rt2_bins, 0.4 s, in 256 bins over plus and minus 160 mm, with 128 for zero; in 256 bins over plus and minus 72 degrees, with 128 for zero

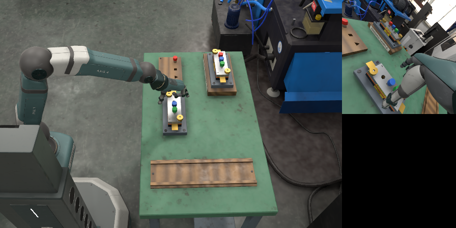R 267 -511 113, 3 0 -100, 31 -95 0, 72, tips 15 -12 123, 15 105 124, 6 44 75. Base. Camera -611 -500 1171, 60 0 -80, 1 -100 1

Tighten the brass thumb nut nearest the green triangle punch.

0 121 126 126 126 134 136 153 128 145 122 129 106 114 128 128 128 128 128 128
